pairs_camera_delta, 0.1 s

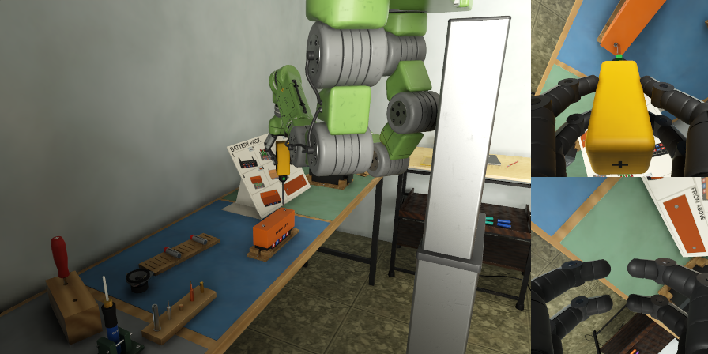R 215 -58 1435, -10 80 59, -33 -59 74, 14, tips 18 -15 131, 18 15 131, -18 14 130, -18 -15 130. L 56 -60 1247, -1 86 50, -100 3 -7, 35, tips 19 25 146, 18 -26 146, -18 -24 145, -18 25 145. Base. Camera 599, -2 -95 -30

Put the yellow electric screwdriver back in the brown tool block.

R: position x=+0 y=+0 z=-1 rotation rx=+0.1 ry=+0.0 rz=+0.0 grip=+1 thumb thumb_x=+0 thumb_y=+1 thumb_z=+0 index index_x=+0 index_y=+0 index_z=+0 middle middle_x=+0 middle_y=+0 middle_z=+0 ring ring_x=+0 ring_y=+0 ring_z=+0 | L: position x=-19 y=-4 z=-38 rotation rx=-0.5 ry=-6.1 rz=-2.3 grip=-15 thumb thumb_x=-2 thumb_y=-33 thumb_z=-15 index index_x=+4 index_y=+50 index_z=-31 middle middle_x=+4 middle_y=+46 middle_z=-27 ring ring_x=+4 ring_y=-47 ring_z=-28 | base forward=+0 left=+0 turn_left=+0.0
